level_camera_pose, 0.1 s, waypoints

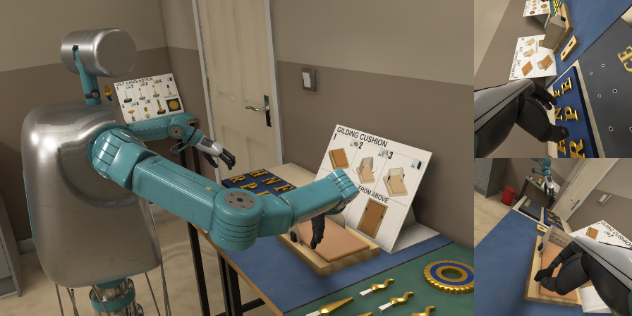R 142 600 1078, -11 99 12, -3 -12 99, 8, tips 15 29 124, 16 60 125, 7 45 63. L -119 584 1639, 28 86 42, -86 4 51, 50, tips 15 -14 125, 21 -79 126, 4 -79 126. Base. Camera 1519, -4 32 95, 99 11 0
R536650519489599512497488599008t500500500i500500500m500500500 L470646660528586542414504551050t500500500i500500500m500500500 B500500500

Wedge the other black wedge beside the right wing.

R535650520489599512497488599000t502519494i503481493 L470646660529586541414505551050m500501500 B500499500
